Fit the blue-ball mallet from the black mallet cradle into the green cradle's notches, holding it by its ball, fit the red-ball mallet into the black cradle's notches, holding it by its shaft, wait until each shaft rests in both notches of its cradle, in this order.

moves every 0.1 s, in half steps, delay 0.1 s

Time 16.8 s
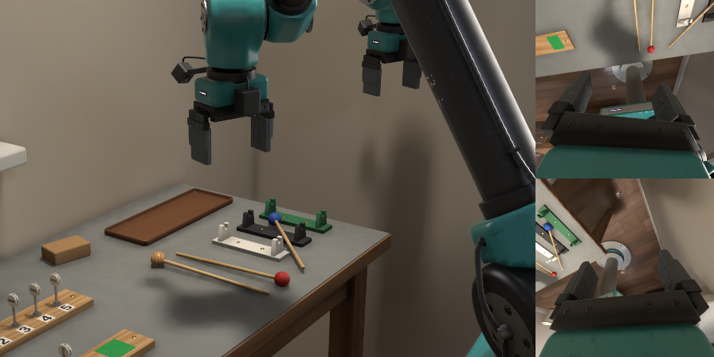C519 R561598670500600500579499561094 L489596559500600501579499561094

hold
R493500496500502500500
R483502489500504500500
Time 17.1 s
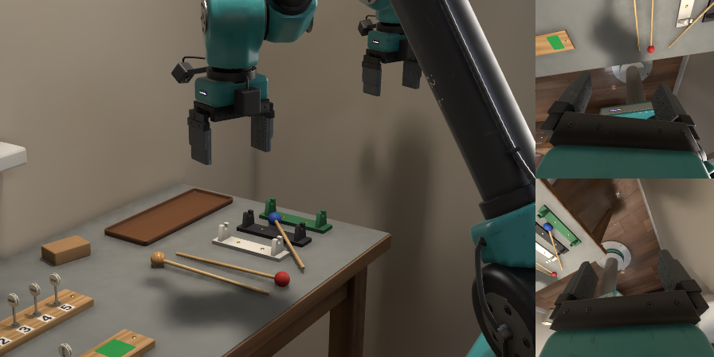C519 R561598670500600500580499560094 L489596559500600501579499561094

R467510480500506500500
R452522470500512500500
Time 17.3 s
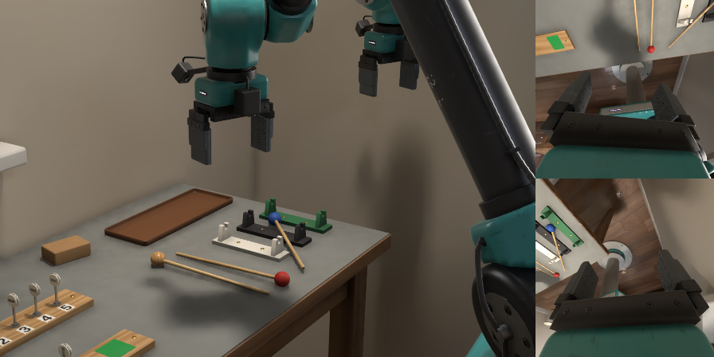C519 R559598668500600500581499559094 L489596559500600501579499561094

R438534463500514500500
R431544459500516500460
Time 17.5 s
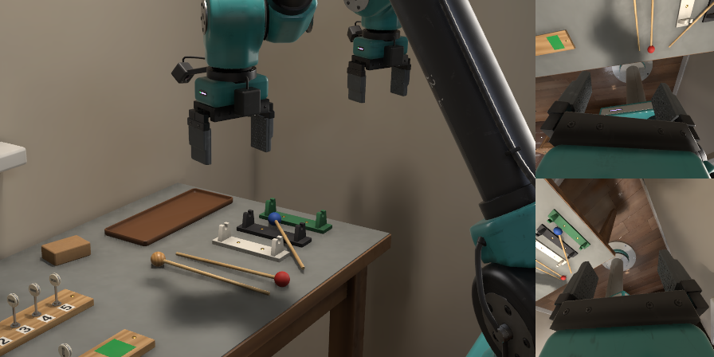C519 R551602664501600500584499554094 L489596559500600501579499561094

R426552455500518500460
R426554455500518500460
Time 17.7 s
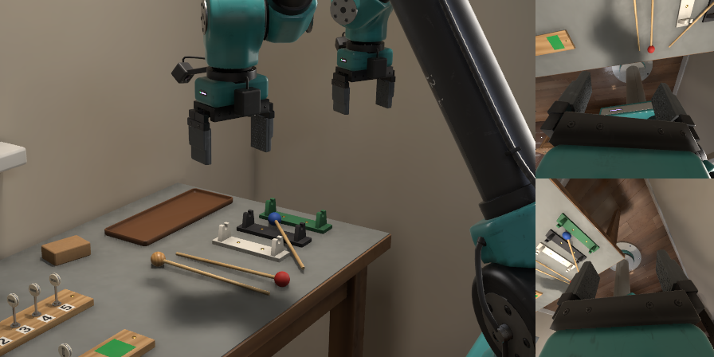C519 R543608659501600500588499548080 L489596559500600501579500561094

R426554455499516502465
R428556454499516502500
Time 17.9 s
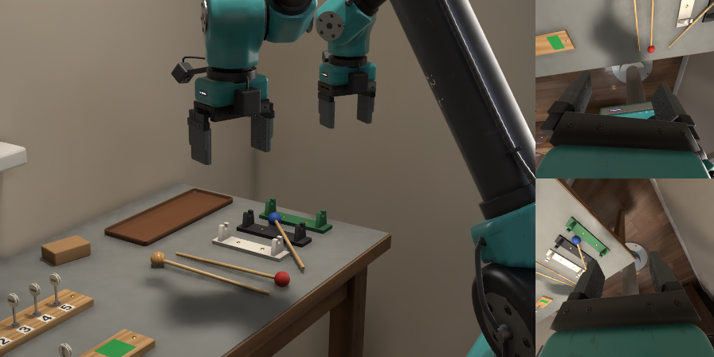C519 R535614654501600500591499542062 L489596559500600501579500561094

R429554455500516500500
R428554456500516500500
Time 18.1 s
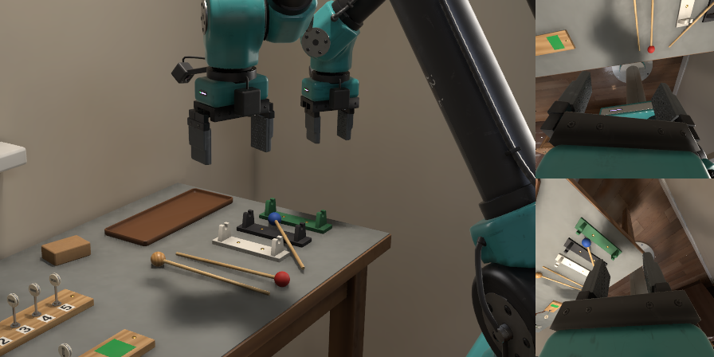C519 R527620649501600500593499537045 L489596559500600501579500561094

R428554456499518502500
R431554459499516502500
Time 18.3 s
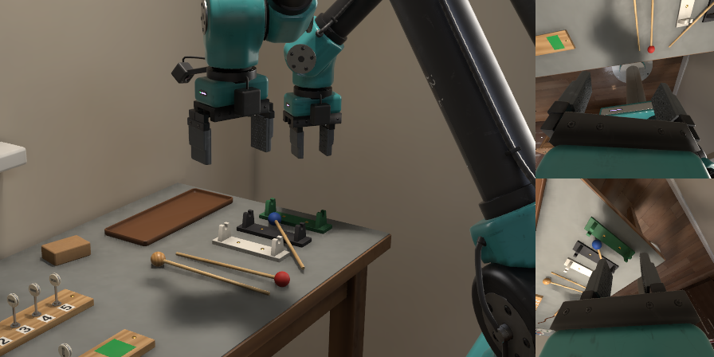C519 R519626644501600500595499530045 L489596559500600501579500561094

R441550463502514501500
R452548470500512500500
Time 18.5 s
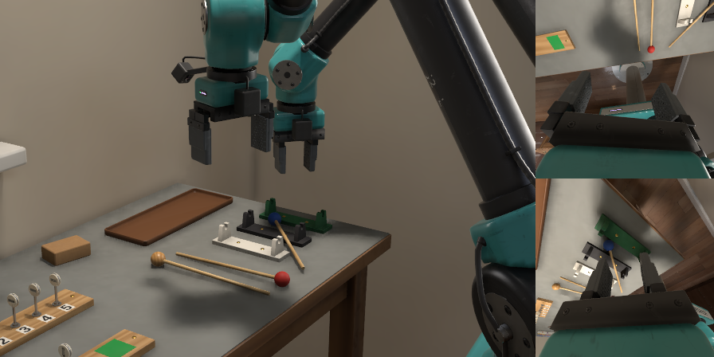C519 R513631641501600500597500526045 L489596559500600501579500561094

R469538482
R484528492500502500500
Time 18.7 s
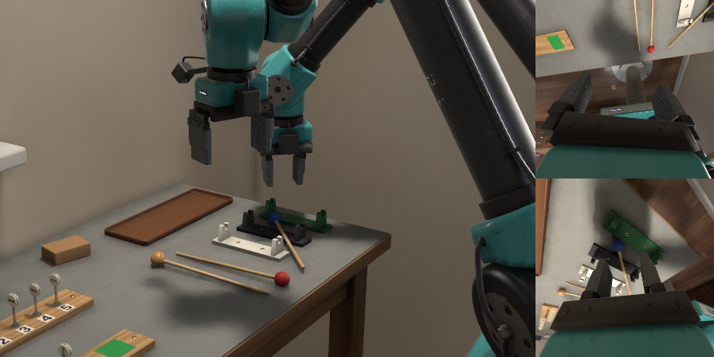C519 R508636638501600500597499522045 L489596559500600501579499561094

R495514497
hold
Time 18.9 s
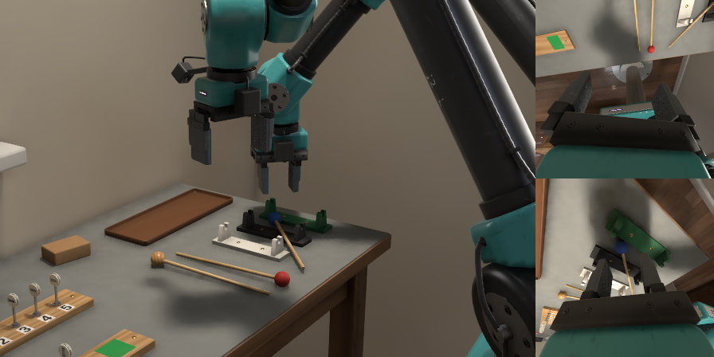C519 R507638638501600500598499522045 L489596559500600501579499561094

hold
hold
R496508502499502502500
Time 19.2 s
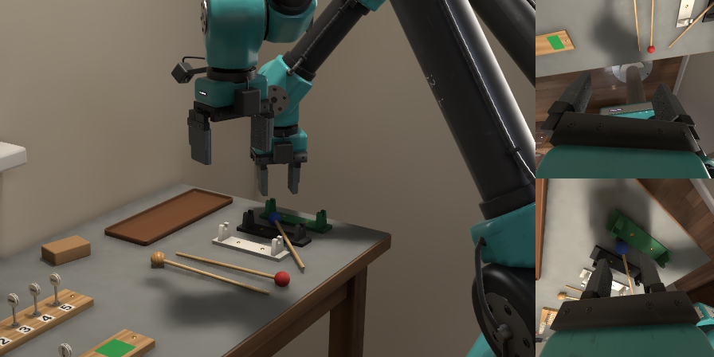C519 R507638638501600500598499522045 L489596559500600501579499561094

R492518504
R492530504
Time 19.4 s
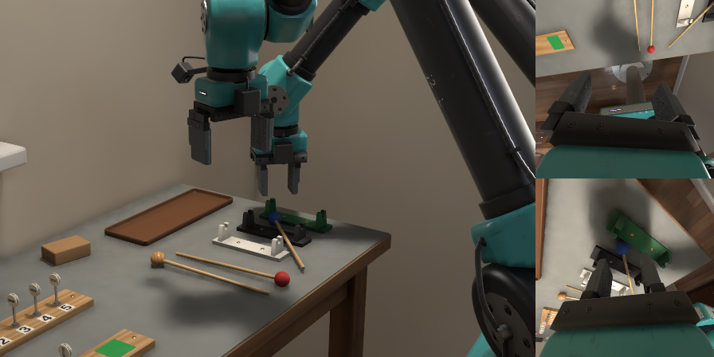C519 R507639638500600500598500521045 L489596559500600501579499561094

R496538502502500501500
R497544501
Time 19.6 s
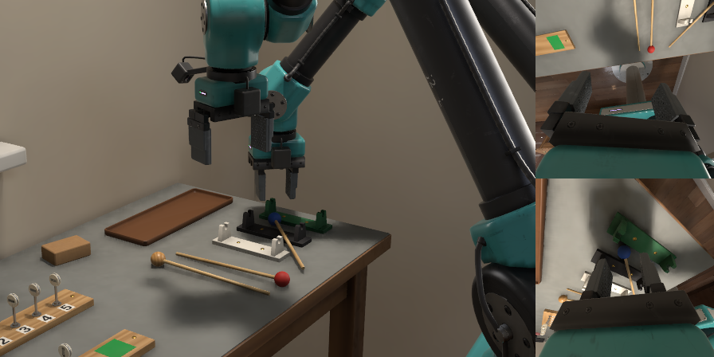C519 R506643638500600500598500521045 L489596559500600501579499561094

R500540500
R500532500
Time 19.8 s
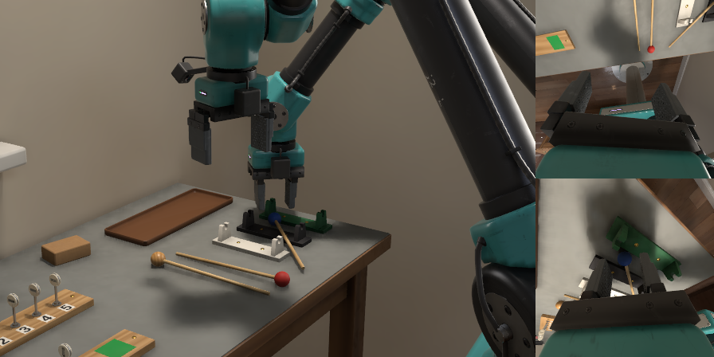C519 R506648638500600500598500521045 L489596559500600501579499561094

R500520500
R500512500
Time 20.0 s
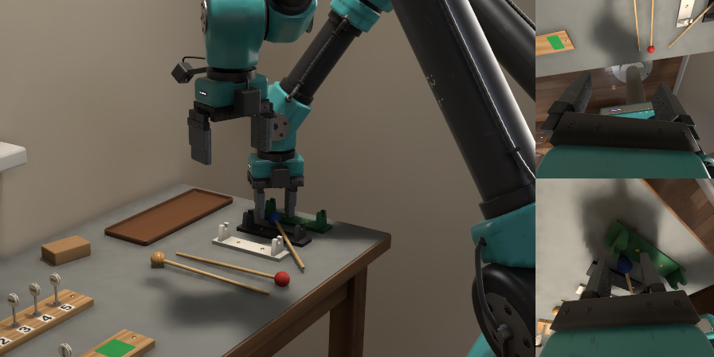C519 R506651638500600500598500521045 L489596559500600501579499561094

hold
R500500500
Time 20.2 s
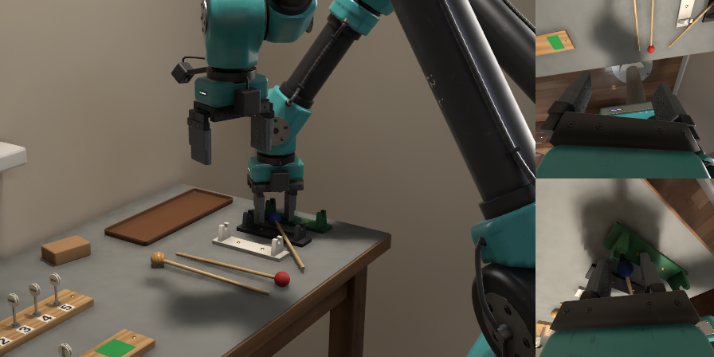C519 R506652638499600500598500521045 L489596559500600501579499561094

R500498500500500500460
R500500500500500500460
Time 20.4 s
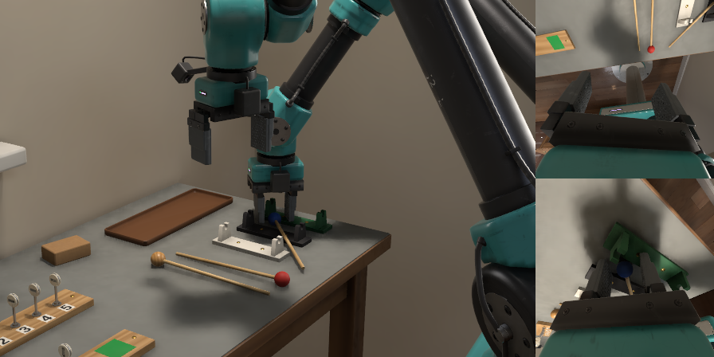C519 R506652638499600500598500521043 L489596559500600501579499561094

R500500500500500500461
hold
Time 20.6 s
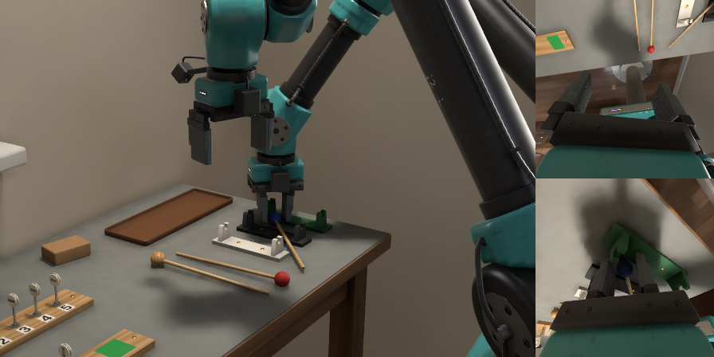C519 R506652638499600500598501521029 L489596559500600501579499561094

hold
hold
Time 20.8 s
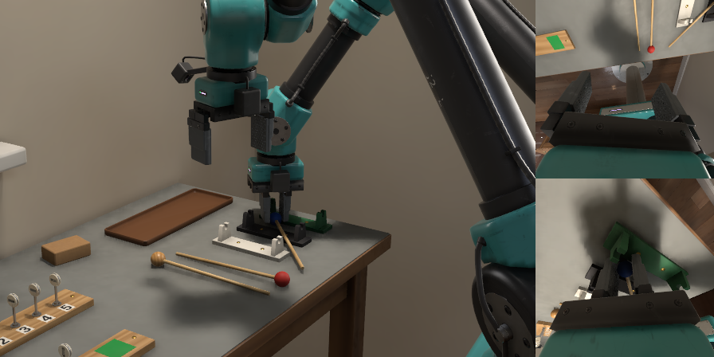C519 R506652638499600500598500521023 L489596559500600501579499561094

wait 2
R500492500
R500484500
R500472500
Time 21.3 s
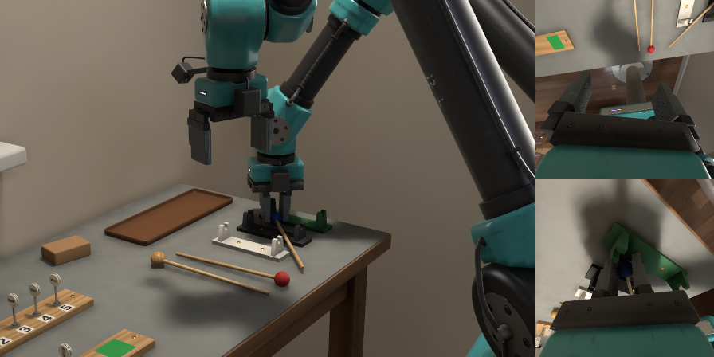C519 R506651638499600500598500521023 L489596559500600501579499561094

R500462500
R500458500
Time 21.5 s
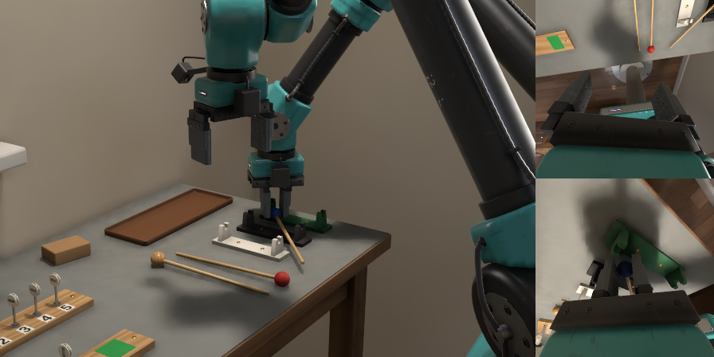C519 R506647638499600500598501521023 L489596559500600501579499561094

R500462500
R498470503500496500500
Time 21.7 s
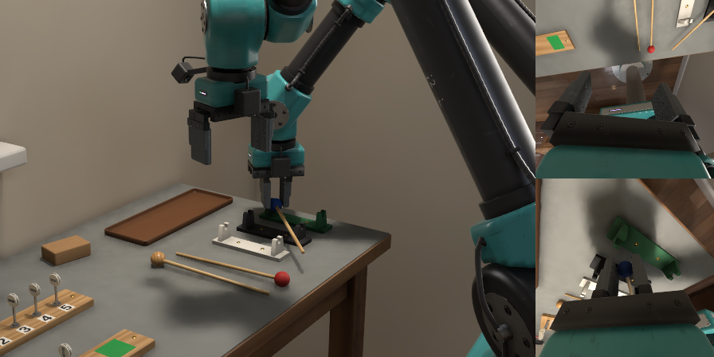C519 R506644638499600500598501521023 L489596559500600501579499561094

R496482507498490499500
R492492512498480499500
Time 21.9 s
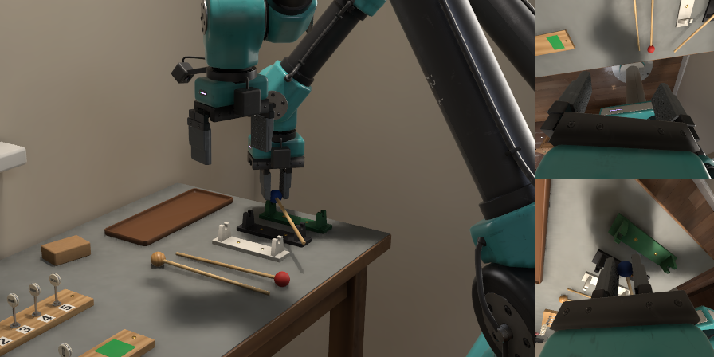C519 R506640639499600500597501523023 L489596559500600501579499561094

R490498515500474500500
R489500517500470500500
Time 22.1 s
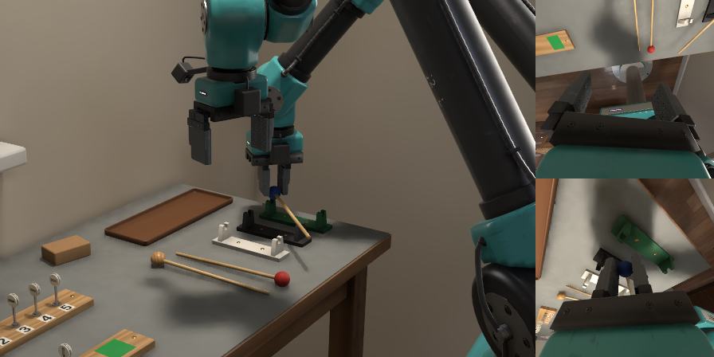C519 R505639640500600500595500532023 L489596559500600501579499561094

R487500520500466500500
R487500520500464500500
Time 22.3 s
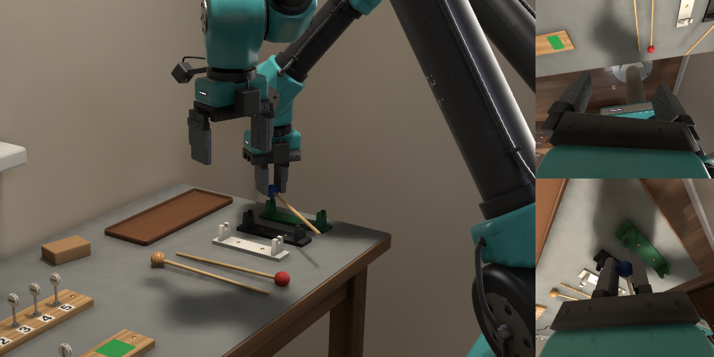C519 R503639642500600499590500543023 L489596559500600501579499561094

R487500520500464500500
R485500519500466500500
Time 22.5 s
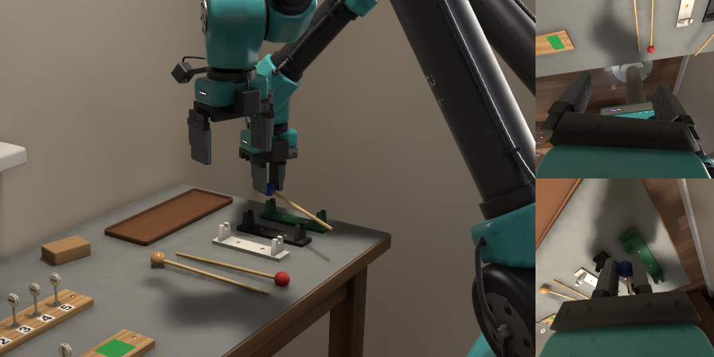C519 R502639644500600499584500555023 L489596559500600501579499561094

R485502519500466500500
R487502520500466500500
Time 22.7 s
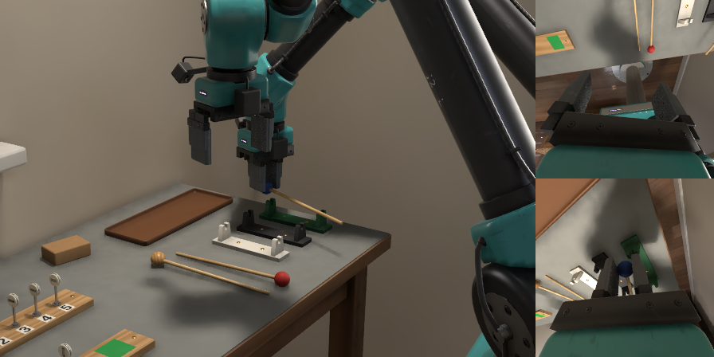C519 R501639646500600499578500563023 L489596559500600501579499561094

R489504519500466500500
R489512517500470500500
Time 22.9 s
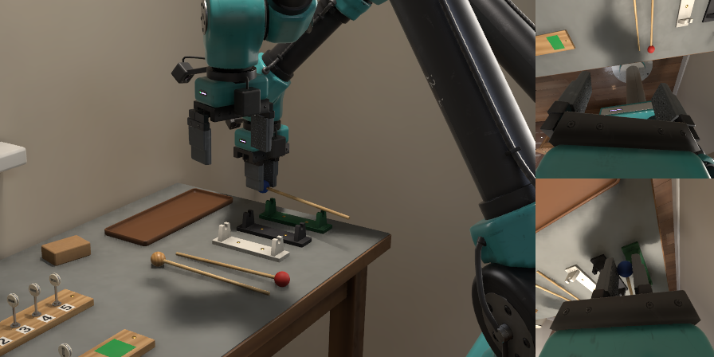C519 R499639649500600499566500575023 L489596559500600501579499561094

R491520513500478500500
R494520508500486500500
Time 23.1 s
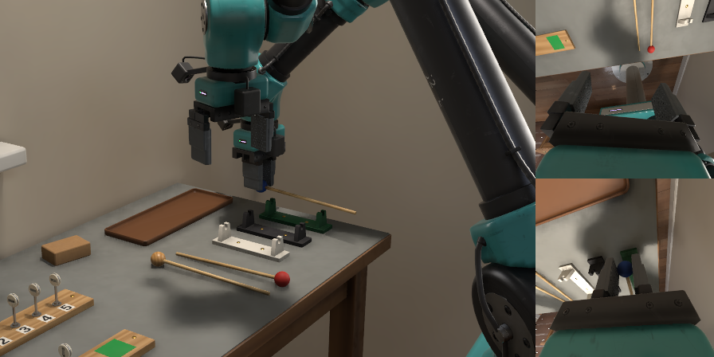C519 R498641650501600499558501581023 L489596559500600501579499561094

R497512505500492500500
R499508502
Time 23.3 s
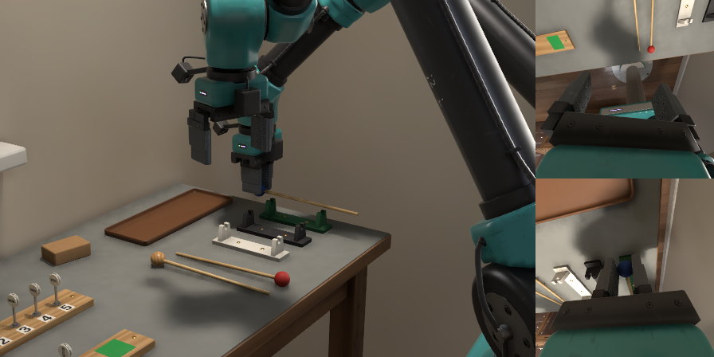C519 R497643651501600499554501584023 L489596559500600501579499561094

hold
hold
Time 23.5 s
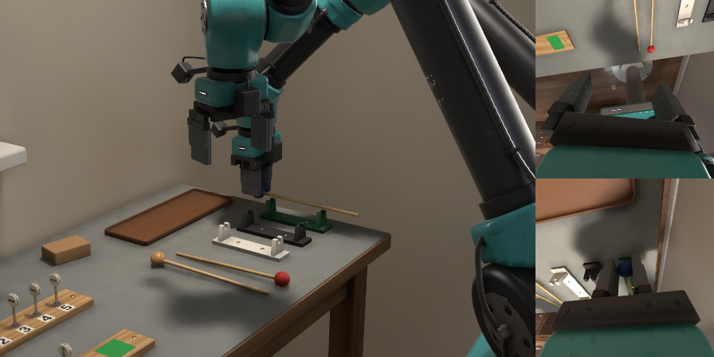C519 R497644651501600499554501584023 L489596559500600501579499561094

hold
R500504500
R500508500
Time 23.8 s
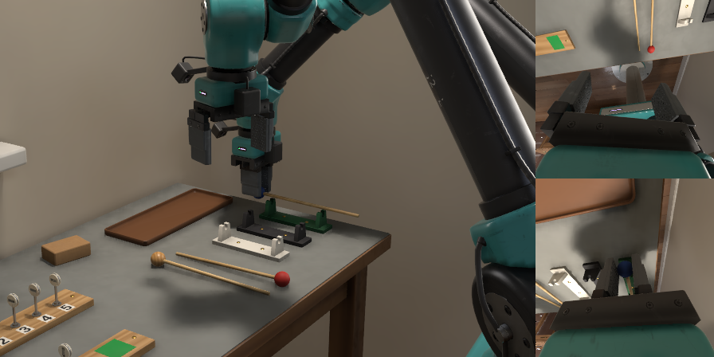C519 R497644651501600499554501584023 L489596559500600501579499561094

R500514500
R500516500
